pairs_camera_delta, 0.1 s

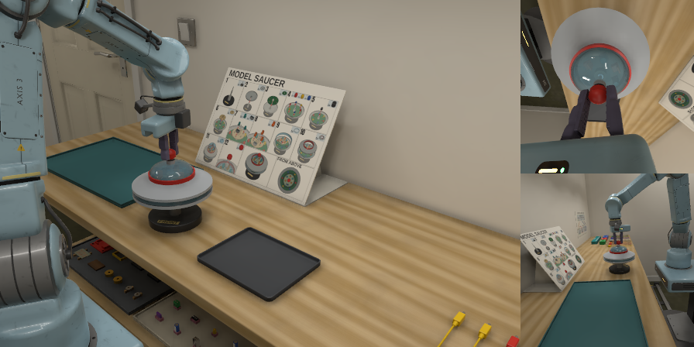R -194 -52 1050, 0 91 41, 41 -37 83, 24. Base. Camera 552, 0 -91 -41

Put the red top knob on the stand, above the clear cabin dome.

position x=+4 y=+4 z=-2 rotation rx=+0.1 ry=+24.7 rz=+11.0 grip=-24 | base forward=+0 left=+0 turn_left=+0.0
